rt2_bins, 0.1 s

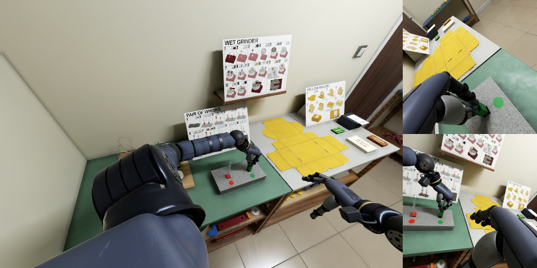R 522 110 279, -8 36 -93, 62 75 23, 96, tips 15 -12 123, 21 106 124, 4 106 125, -13 107 122, -28 104 102. L 567 391 108, 1 -2 -100, -97 25 -1, 0, tips 15 -40 125, 24 -53 125, 7 -56 126, -10 -41 59, -22 -40 54. Base. Head 61 42. Camera 90 73 770, 36 65 -67, 88 -48 0

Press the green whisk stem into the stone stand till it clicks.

0 128 128 128 128 128 128 0 128 128 128 128 128 128 128 128 128 128 128 128 128 128 128 129 128 126 127 129 128 255 128 128 128 128 128 128 128 128 128 128 128 128 128 128 128 128 128 128 128 128
